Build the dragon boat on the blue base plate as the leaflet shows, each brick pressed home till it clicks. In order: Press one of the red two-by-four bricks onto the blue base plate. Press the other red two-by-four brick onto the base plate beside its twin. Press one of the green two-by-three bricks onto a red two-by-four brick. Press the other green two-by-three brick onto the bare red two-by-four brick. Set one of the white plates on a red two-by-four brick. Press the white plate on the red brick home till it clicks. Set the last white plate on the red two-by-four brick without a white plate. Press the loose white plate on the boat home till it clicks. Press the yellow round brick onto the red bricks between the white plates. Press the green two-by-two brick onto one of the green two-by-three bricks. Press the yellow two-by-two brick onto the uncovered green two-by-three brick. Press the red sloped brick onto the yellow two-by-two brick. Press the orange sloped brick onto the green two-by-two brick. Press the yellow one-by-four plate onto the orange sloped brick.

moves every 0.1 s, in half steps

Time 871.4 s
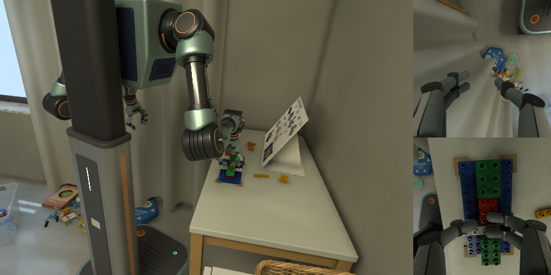C524 R533636483504599514598498482013t500484630i512515631m488512623e503571401 L413624564510593534442533426044t500531645i512470647m488470647e363576479

hold
R497516498
R497506498m500505510
R497494498500500503500m500505511
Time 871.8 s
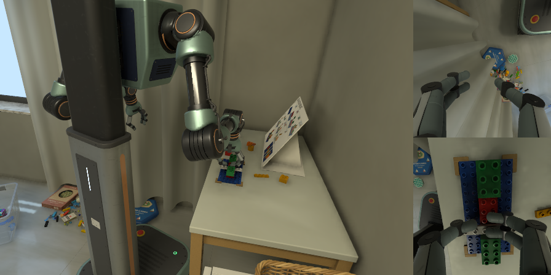C524 R532635483504599513598499482013t500484630i512515631m488512626e503571401 L413625564510594534442533426044t500531645i512470647m488470647e363576479

R497482498m500507512
R498474499m500509511
R498470499
R500468500m500500498
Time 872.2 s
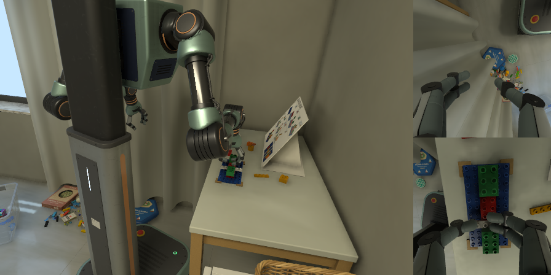C524 R532630483503599513598499482017t500484630i512515631m488520638e506570399 L413624564510594534442533426044t500531645i512470647m488470647e363576479

R498476499m500496494
R500484500m500495494
hold
hold
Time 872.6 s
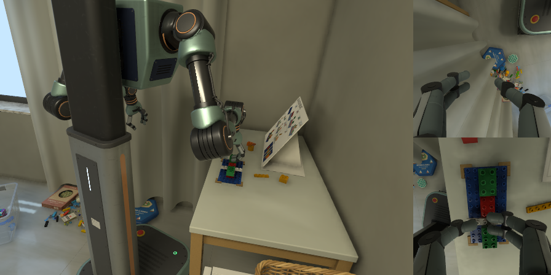C524 R532627483503599513598499482014t500484630i512515631m488515631e508569399 L413624564510594534442533426044t500531645i512470647m488470647e363576479

hold
R507496515501500498500t500495500i500505500m500505500
R518492530503500495500
R529490550507500490500
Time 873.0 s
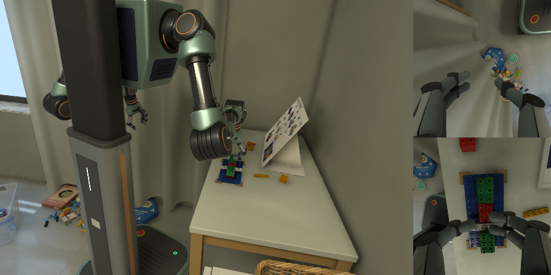C524 R535626487505599515598497482022t500480630i512519631m488519631e508570401 L413624564510594534442533426044t500531645i512470647m488470647e363576479

R536488563509502487500
R542486572510502485500
R544484576512500484500
R544484576512500484500
